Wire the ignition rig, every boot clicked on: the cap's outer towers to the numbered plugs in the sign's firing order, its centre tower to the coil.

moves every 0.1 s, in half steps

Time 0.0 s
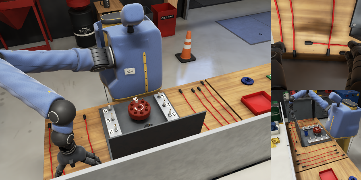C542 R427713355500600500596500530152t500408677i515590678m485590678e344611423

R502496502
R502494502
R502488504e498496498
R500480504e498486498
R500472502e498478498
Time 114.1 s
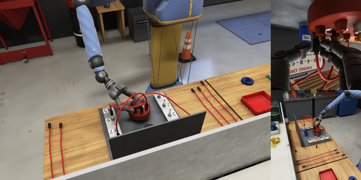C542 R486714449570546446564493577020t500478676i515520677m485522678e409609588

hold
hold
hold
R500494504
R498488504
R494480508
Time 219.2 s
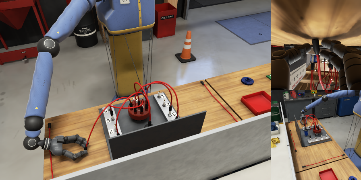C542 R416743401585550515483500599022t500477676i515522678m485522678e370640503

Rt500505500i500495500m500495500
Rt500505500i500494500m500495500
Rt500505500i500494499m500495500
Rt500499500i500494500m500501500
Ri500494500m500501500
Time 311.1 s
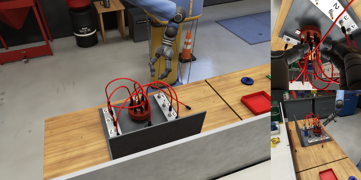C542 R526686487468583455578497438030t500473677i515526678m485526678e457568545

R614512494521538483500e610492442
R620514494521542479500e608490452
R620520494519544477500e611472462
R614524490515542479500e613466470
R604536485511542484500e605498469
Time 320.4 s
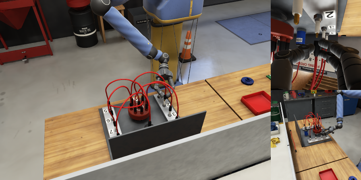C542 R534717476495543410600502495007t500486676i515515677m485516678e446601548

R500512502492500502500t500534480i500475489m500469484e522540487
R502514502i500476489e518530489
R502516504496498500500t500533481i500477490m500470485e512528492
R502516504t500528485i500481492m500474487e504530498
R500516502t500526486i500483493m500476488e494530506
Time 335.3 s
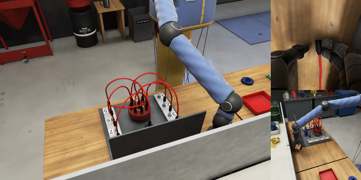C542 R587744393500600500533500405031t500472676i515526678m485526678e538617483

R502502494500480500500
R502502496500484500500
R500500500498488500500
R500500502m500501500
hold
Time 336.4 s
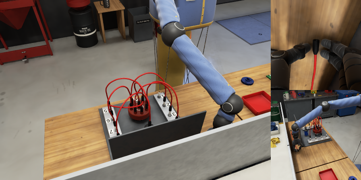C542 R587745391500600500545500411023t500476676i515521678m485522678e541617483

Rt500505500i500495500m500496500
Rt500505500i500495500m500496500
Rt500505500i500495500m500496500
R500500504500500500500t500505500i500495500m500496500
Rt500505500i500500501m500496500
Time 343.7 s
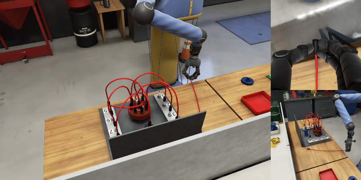C542 R594745553500600500600500493009t500484676i515515678m485515677e505606524

Rt500508497i500493497m500494498
R502498504502500500500t500501500i500499500m500499500
R502506502514496500500t500499500i500502500m500501500
R502514498528492499500t500498500i500503500m500503500
R502514496530492499500t500497500i500504500m500504500
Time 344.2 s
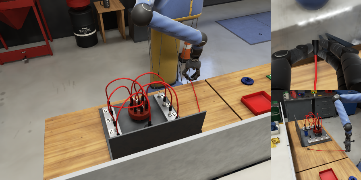C542 R594747553500599514600500497013t500482676i515517678m485517678e503608524

R502510496524492499500t500492500i500509500m500508500
R502504498514496500500m500507500
hold
Rt500498500
hold
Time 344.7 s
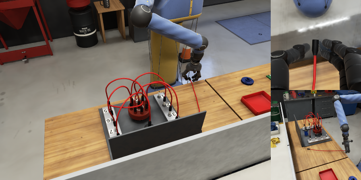C542 R594748553500597522600500500028t500474676i515525678m485524678e502610525

Rm500501500
hold
R500498504
R500500504
hold
R500498502
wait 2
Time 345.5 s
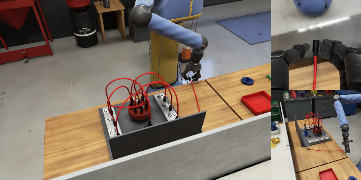C542 R594749553500597522600500499029t500474676i515525678m485525678e502610525

R502498504494498500500t500504500i500495500m500496500e508490498
R502496504490496500500e508490498
R502496504492496500500t500504500i500495500m500496500
Rt500504500i500495500m500496500
Rt500504500i500495500m500496500
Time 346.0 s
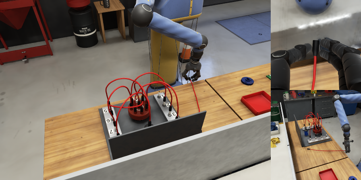C542 R594749553500598518600500502019t500479676i515520678m485521678e503609524

Rt500504500i500495500m500496500
Rt500504500i500495500m500496500
Rt500499500i500499499m500496500
Rt500499500i500500499m500496500
R502496502t500507498i500494498m500496499
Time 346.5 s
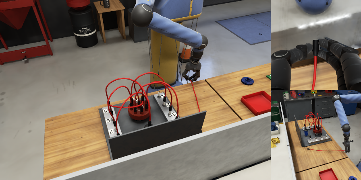C542 R594749553500598518600500502013t500481677i515516678m485516678e503609524

R500492504t500522491i500483494m500487494
R500486506t500533482i500474488m500477488
R496470510500496500500t500534479i500473486m500472485
R493454516502492502500t500534480i500473487
R485432525506486502500t500533481i500474488m500472486
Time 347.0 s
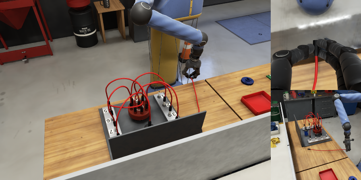C542 R593743555499598518600500505005t500486675i515512677m485515678e502605524

R475414531510480504500e482442501
R469398539512474504500e480426503
R465390545514470504500e480426507
R462386547516468505500e482426509
R460384547518466507500e486424508
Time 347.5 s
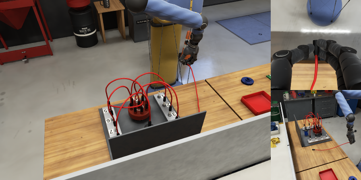C542 R584716565491596527596500529005t500486675i515511677m485515678e496586526

R462386547516466507500e494424510
R464386547516466509500e500422510
R464384549516466511500e508420512
R462386547514466512500e515420516
R457400539512472510500e499430518
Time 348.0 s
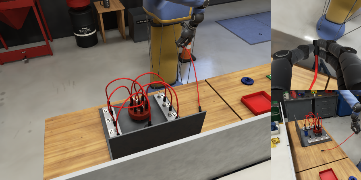C542 R573685578475591534582501557005t500486675i515511677m485515678e497564530

R453418530510480508500e483438523
R440450508504490504500e459436531
R432482486498502500500m500471485e421470533
R423514467490516494500
R418540451486526492500
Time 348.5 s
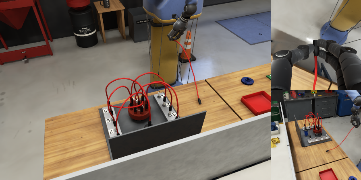C542 R556676577474591533580501560005t500486675i515511677m485515678e479555538

R418550443482528491500
R422552441480528489500e358550563
R426544434476522487500e362546573
R429538424469516485500e365548583
R435528414461510481500e369552594
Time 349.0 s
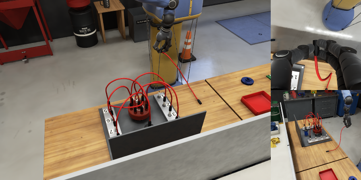C542 R534689558492598519592500540005t500486675i515511677m485515678e442568555

R441520406457502481500e377554598
R447512402453494482500e387560602
R453506402453492480500e394564612
R457504403453490480500t500532482i500474487
R459504403455490479500
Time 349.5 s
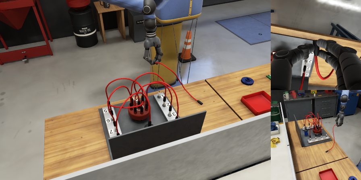C542 R520694531511598481590498544005t500485675i515511677m485515678e413583582

R457504405455490479500
R455506401453492478500
R451510398453492474500
R447514398453494474500
R445520404453498476500
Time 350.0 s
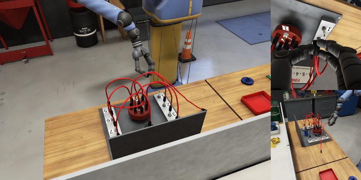C542 R507697503532579448586499551005t500485675i515511677m485515678e396601612

R447524410455500475500
R449530416459502477500
R449532422461504479500
R454530429465504481500
R460524441469502483500
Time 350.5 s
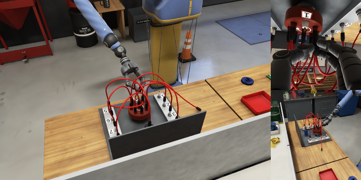C542 R493705479543551426587500550005t500485675i515511677m485515678e395604615

R475514461478502487500
R485508478486502492500
R496500492492502496500m500470484
hold
hold
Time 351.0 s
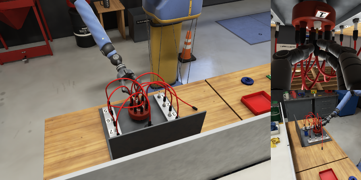C542 R489708473545539420587500549005t500485675i515511677m485515678e397604610

hold
hold
hold
R504496502
hold
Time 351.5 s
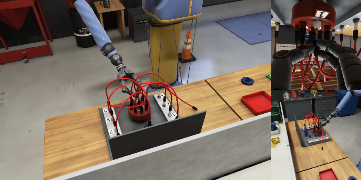C542 R489708473545539420587500549005t500485675i515511677m485515678e397604609

hold
hold
Re496516508
R500498504506504500500
R498502506514508498500
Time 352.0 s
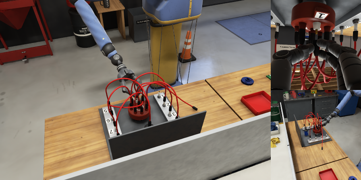C542 R489709473544541420588499548005t500485675i515511677m485515678e397606611

R498506504518512497500
R498518506518512499500
R500520504
R500520502504502500500t500531483
R500520502e508506488
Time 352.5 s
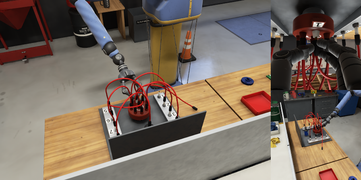C542 R488713474539549422591493541005t500485675i515511677m485515678e397606609

R502518504e508508488
R500520504e508506488
R500520502e508502486
Rt500533481m500473487e506504490
hold
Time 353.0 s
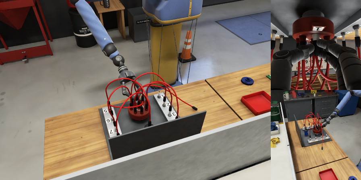C542 R489715473539549422591493541005t500486675i515511677m485515677e398607607

hold
hold
R500500502
R500490502
R500488502
